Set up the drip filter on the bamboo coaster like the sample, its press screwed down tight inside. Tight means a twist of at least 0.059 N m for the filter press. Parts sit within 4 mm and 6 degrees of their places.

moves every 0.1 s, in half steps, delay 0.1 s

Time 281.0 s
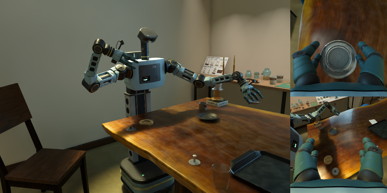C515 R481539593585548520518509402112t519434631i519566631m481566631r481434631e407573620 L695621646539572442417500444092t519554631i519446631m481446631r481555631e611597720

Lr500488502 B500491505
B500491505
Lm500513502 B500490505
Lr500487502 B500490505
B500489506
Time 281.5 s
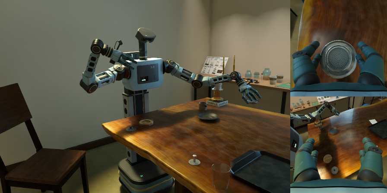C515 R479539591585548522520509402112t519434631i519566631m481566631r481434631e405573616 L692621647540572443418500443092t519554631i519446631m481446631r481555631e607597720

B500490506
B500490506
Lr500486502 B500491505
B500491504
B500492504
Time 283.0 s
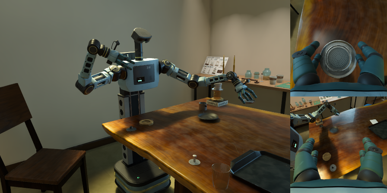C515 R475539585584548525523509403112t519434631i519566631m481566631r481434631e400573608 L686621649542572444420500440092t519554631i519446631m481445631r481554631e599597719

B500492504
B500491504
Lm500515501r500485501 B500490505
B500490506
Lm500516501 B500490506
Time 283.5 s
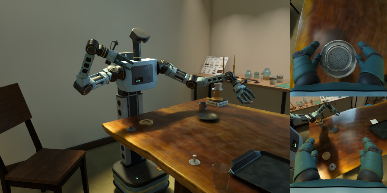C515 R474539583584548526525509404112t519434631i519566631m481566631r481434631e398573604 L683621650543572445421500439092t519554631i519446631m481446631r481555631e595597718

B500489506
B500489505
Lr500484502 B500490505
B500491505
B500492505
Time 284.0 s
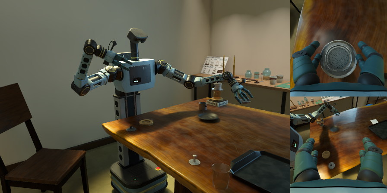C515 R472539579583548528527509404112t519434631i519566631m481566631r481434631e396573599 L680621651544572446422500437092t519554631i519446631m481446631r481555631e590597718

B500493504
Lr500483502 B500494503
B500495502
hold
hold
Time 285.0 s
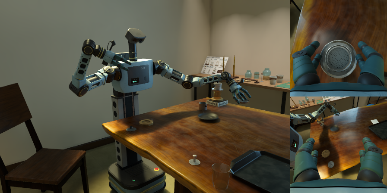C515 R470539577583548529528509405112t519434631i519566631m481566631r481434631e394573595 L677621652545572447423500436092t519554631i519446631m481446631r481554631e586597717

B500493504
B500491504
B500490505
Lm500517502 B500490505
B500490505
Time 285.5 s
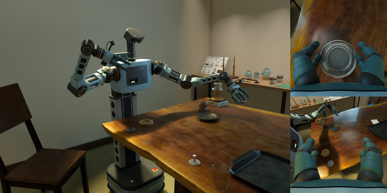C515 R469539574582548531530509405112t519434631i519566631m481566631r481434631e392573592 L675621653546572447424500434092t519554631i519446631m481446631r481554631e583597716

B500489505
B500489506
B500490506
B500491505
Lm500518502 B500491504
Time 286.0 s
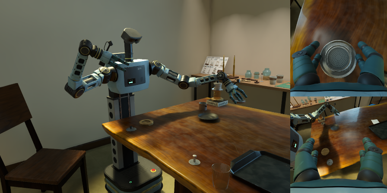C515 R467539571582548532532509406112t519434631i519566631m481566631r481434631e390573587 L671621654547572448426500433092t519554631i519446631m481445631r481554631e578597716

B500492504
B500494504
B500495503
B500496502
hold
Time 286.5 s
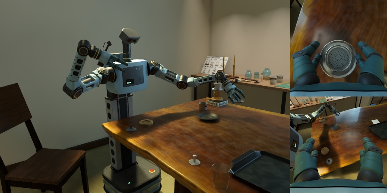C515 R466539569581548533533509406112t519434631i519566631m481566631r481434631e389573584 L669621654548572449427500432092t519554631i519446631m481445631r481554631e575597715

Lm500519502 B500499501
B500499501
B500497501
Lm500519501r500482501 B500496502
B500495503
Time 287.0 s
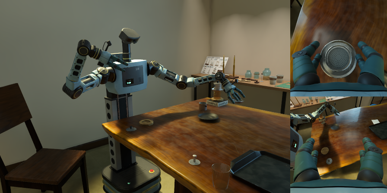C515 R466539568581548534534509406112t519434631i519566631m481566631r481434631e388573582 L668621655548572449427500432092t519554631i519446631m481446631r481554631e573597714

Lr500481501 B500493504
B500492504
B500491504
B500490505
B500490506
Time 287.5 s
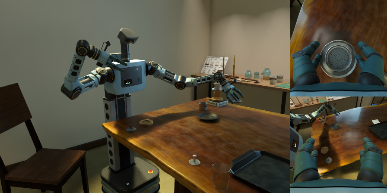C515 R464539566581548535535509407112t519434631i519566631m481566631r481434631e387573579 L666621655549572450428500431092t519554631i519446631m481446631r481554631e571597714

B500490506
B500490505
B500489505
B500490505
B500491505
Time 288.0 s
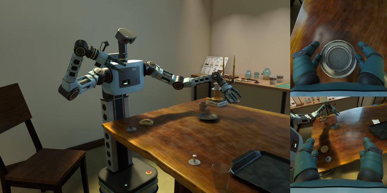C515 R463539563580548536537509407112t519434631i519566631m481566631r481434631e385573575 L662621656550572451429500429092t519554631i519446631m481446631r481554631e566597713

Lr500480501 B500491505
B500492504
B500494503
B500495503
hold
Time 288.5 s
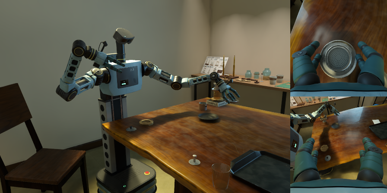C515 R461539560579548538538509408112t519434631i519566631m481566631r481434631e384573571 L659621656550572452430500428092t519554631i519446631m481446631r481554631e562597712

B500498501
Lm500520501
Lr500480502 B500498501
B500497502
B500496502
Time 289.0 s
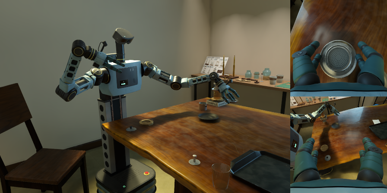C515 R461539559579548538539509408112t519434631i519566631m481566631r481434631e383573570 L659621656551572452431500428092t519554631i519446631m481446631r481554631e561597711

B500495503
B500493504
B500492504
B500491504
B500490505
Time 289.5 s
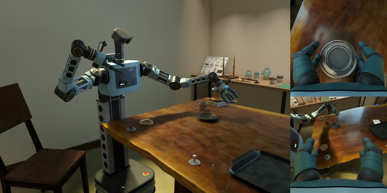C515 R460539557579548539540509409112t519434631i519566631m481566631r481434631e382573567 L657621657551572452432500427092t519554631i519446631m481446631r481554631e559597711

Lr500479501 B500489506
B500489506
B500490506
B500490505
B500490505
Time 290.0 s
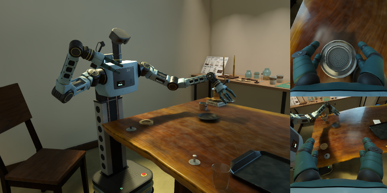C515 R459539553578548541542509410112t519434631i519566631m481566631r481434631e380573561 L653621657552572454433500425092t519554631i519446631m481446631r481554631e553597709

B500491505
Lm500520502 B500492505
B500492504
B500493503
B500495502
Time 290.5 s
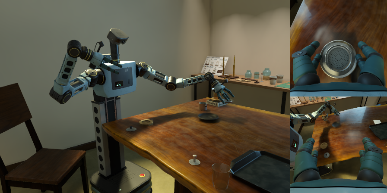C515 R458539551577548542543509410112t519434631i519566631m481566631r481434631e379573557 L650621658553572454435500424092t519554631i519446631m481446631r481554631e550597708

B500497502
Lm500521502
B500498501
B500496502
Lm500522501 B500494503
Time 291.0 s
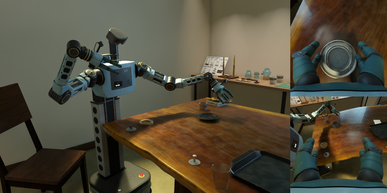C515 R457539550577548542544509410112t519434631i519566631m481566631r481434631e379573556 L649621658553572455435500424092t519554631i519446631m481445631r481554631e549597707

hold
hold
hold
hold
hold
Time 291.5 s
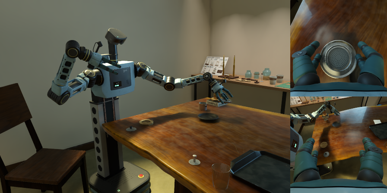C515 R456539549577548543544509411112t519434631i519566631m481566631r481434631e378573554 L648621658553572455435500424092t519554631i519446631m481446631r481554631e547597707

hold
Lm500522501
B500499501
B500498503
B500497506
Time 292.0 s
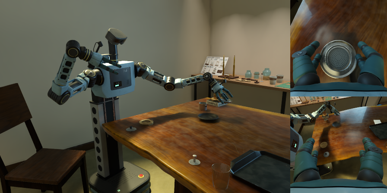C515 R457539549577548543544509411112t519434631i519566631m481566631r481434631e378573554 L648621658553572455435500424092t519554631i519446631m481446631r481554631e547597707

B500496508
B500494510
B500493512
B500492515
Lm500523501 B500491516
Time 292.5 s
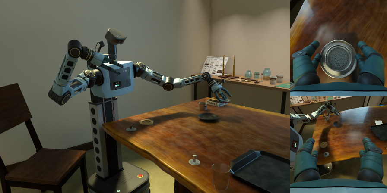C515 R459539548575548545547509412112t519434631i519566631m481566631r481434631e380573551 L647621663555572457438500422092t519554631i519446631m481446631r481554631e544597708

B500490517
B500490517
B501490517
B501491516
B500491516
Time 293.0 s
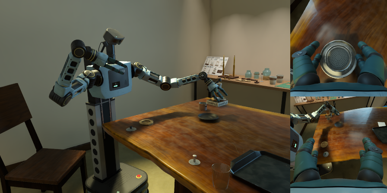C515 R463539546572548550552509415112t519434631i519566631m481566631r481434631e385573544 L643621672557572460443500418092t519554631i519446631m481446631r481554631e539597711

B500492515
B500493513
B500494511
Lm500523500r500479501 B500495509
B500496507
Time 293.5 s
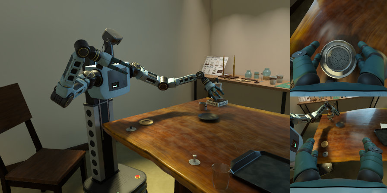C515 R467539544570548553557509418112t519434631i519566631m481566631r481434631e389573539 L640621680559572463447500415092t519554631i519446631m481446631r481554631e534597714

hold
B500499502
B500499502
Lm500522501r500478502 B500497504
B500496507
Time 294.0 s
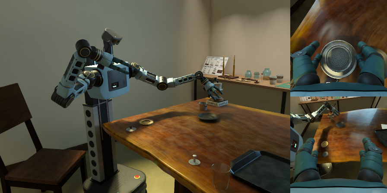C515 R468539544569548555558509419112t519434631i519566631m481566631r481434631e390573537 L639621682560572464448500414092t519554631i519446631m481447631r481555631e532597714

B500494510
B500493512
Lr500477502 B500492514
Lm500522502 B500492515
Lr500477501 B500491516
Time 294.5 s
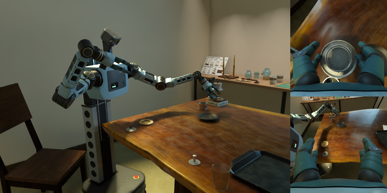C515 R471539543566548557561509422112t519434631i519566631m481566631r481434631e394573532 L636621689561572467452500412092t519554631i519446631m481447631r481555631e527597716

B501490517
Lr500477501 B501490518
Lr500477501 B500491517
Lr500477501 B500491516
B500491514
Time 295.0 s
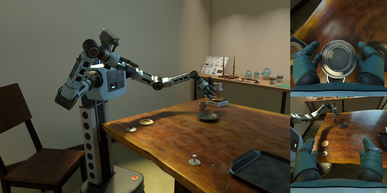C515 R475539542563548561566509425112t519434631i519566631m481566631r481434631e398573527 L632621697563572470457500410092t519554631i519446631m481446631r481554631e522597718

B500492513
B500494511
B500496509
B500497506
hold
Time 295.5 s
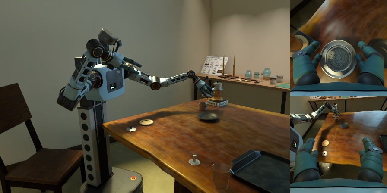C515 R478539541560548564569509428112t519434631i519566631m481566631r481434631e402573523 L628621703564572473461500408092t519554631i519446631m481446631r481554631e517597719

B500499501
Lr500476501 B500498502
B500497505
B500496508
Lm500523501 B500494510
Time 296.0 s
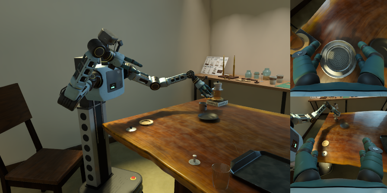C515 R479539541559548565570509429112t519434631i519566631m481566631r481434631e403573522 L627621704565572474462500407092t519554631i519446631m481446631r481554631e516597719

B500493512
B500492514
B500491516
Lr500476500 B501491517
B501491517
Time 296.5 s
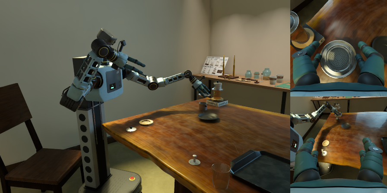C515 R483539540556548567573509432112t519434631i519566631m481566631r481434631e408573518 L623621711566572477467500406092t519554631i519446631m481446631r481554631e511597720

B500490517
B500490517
B500491516
B500492515
Lr500477501 B500493513
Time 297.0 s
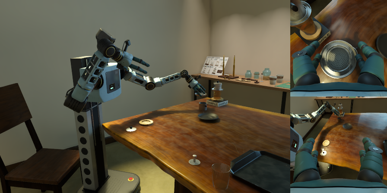C515 R487539540552548571577509437112t519434631i519566631m481566631r481434631e414573513 L617621718567572481473500404092t519554631i519446631m481446631r481554631e505597721

B500494511
B500495509
B500496507
Lm500524501
B500499501
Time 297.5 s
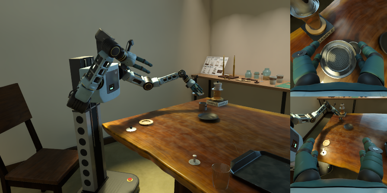C515 R490539540549548573580509440112t519434631i519566631m481566631r481434631e418573510 L613621723568572484477500403092t519554631i519446631m481446631r481554631e501597722

B500498502
B500497505
Lr500477502 B500496508
B500494511
B500493513
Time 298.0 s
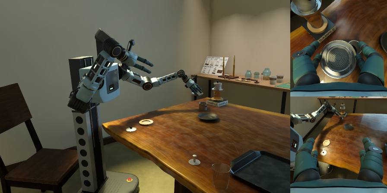C515 R492539540548548573580509441112t519434631i519566631m481566631r481434631e420573509 L611621725568572485478500402092t519554631i519446631m481446631r481554631e499597722

B500492514
B501491516
B501490517
Lr500476501 B500490517
B500491516
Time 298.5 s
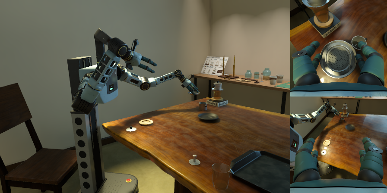C515 R496539540544548576583509446112t519434631i519566631m481566631r481434631e426573505 L605621731569572489483500401092t519554631i519446631m481446631r481554631e493597722

B500491516
B500492515
B500493513
Lm500524500 B500494510
B500495507
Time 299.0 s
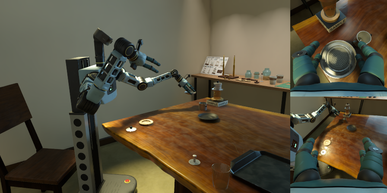C515 R500539540540548578586509450112t519434631i519566631m481566631r481434631e432573501 L598621738569572492489500401092t519554631i519446631m481446631r481554631e487597722

B500497505
B500499503
Lm500524501 B501496510
B501490524
B502483540
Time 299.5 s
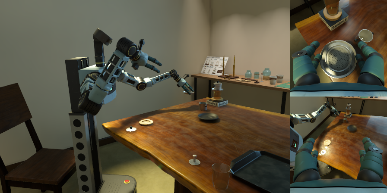C515 R502539541538548579588509453112t519434631i519566631m481566631r481434631e435573500 L595621740570572494491500400092t519554631i519446631m481446631r481554631e485597722

B503477553
B504472563
B504469570
B505469572
B505470570
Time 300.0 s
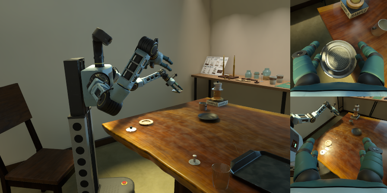C515 R518539548521548585595509471112t519434631i519566631m481566631r481434631e460573494 L570621762569572508511500401092t519554631i519446631m481446631r481554631e465597722

B504473564
Lm500524502 B503477555
B502482542
B501488526
B501495511
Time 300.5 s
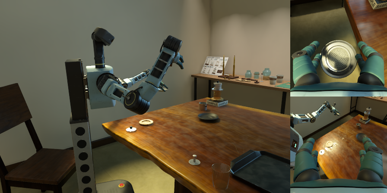C515 R533539559502548588599509492112t519434631i519566631m481566631r481434631e489573495 L537621779566572523533500405092t519554631i519446631m481446631r481554631e444597718

Lr500475500
hold
hold
Lm500525501
hold
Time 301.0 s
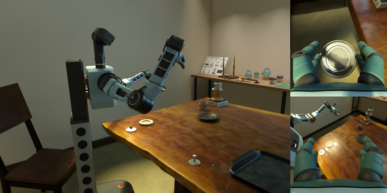C515 R535539560501548588599509494112t519434631i519566631m481566631r481434631e491573495 L534621781565572524534500406092t519554631i519446631m481445631r481553631e442597717

hold
hold
R498502498t500501500i500499500m500499500r500501500 Lr500476501
R499510486500506500500t500505500i500495500m500495500r500505500
R502524468500516500500
R506544446498526498500t500505500i500496500m500496500r500504500e455540479
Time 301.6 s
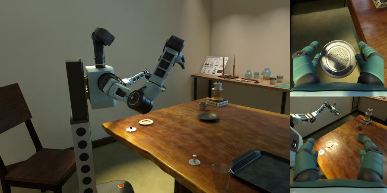C515 R535539560501548588599509494112t519436631i519564631m481564631r481436631e490573494 L534621780565572524534500406092t519554631i519446631m481446631r481553631e442597717

R509560428498536498500t500504500i500496500m500496500r500504500 Lr500477501
R512572415498542498500t500504500i500496500m500496500r500504500 Lm500526500
R512578407496548498500t500501500i500499500m500499500r500501500
R512582403496548500500t500507501i500489502m500489502r500511502e453590515
R510582402496550500500t500501500i500498500m500498500r500502500e439576508
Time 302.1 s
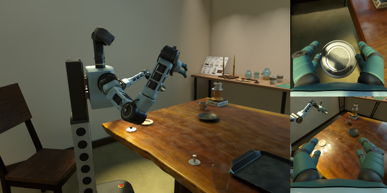C515 R538551546523547585595508470099t519443631i519558631m481558631r481442631e482588493 L534621780565572524534500406092t519554631i519446631m481446631r481554631e442597717

R510582402496550500500t500508501i500488502m500488502r500512502e428562501
R510580402494550500500t500498499i500503499m500503499r500497499e429556505
R510580402494548500500
R512580403494548502500r500494498
R512582405496548502500i500503499m500503499
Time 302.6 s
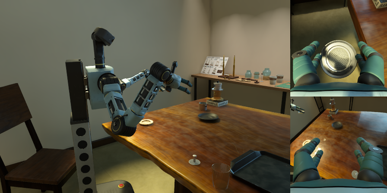C515 R541567526550548572580506440091t519446631i519553632m481553632r481447632e469602496 L534621780566572524534500406092t519554631i519446631m481446631r481554631e442597717

R512582405496550502500
R512580407496550500500
R512580407494550500500
R512580407494550500500
R514582407496550502500
